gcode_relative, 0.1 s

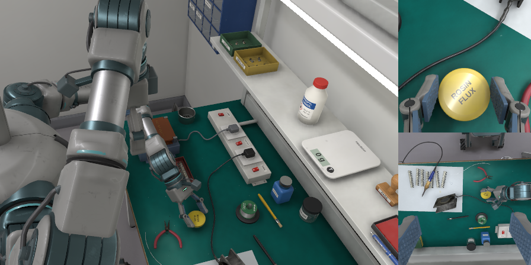R 258 -179 1353, 0 0 -100, 0 100 0, 96. L 474 -62 802, 36 -60 -71, -86 -51 0, 59. Base. Camera 172 -656 1812, 31 66 -69, 93 -36 8

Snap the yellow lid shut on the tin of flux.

T2 G91 G1 X-2.5 Y2.9 Z-3.8 A0.0 B0.0 C0.0 S49.5
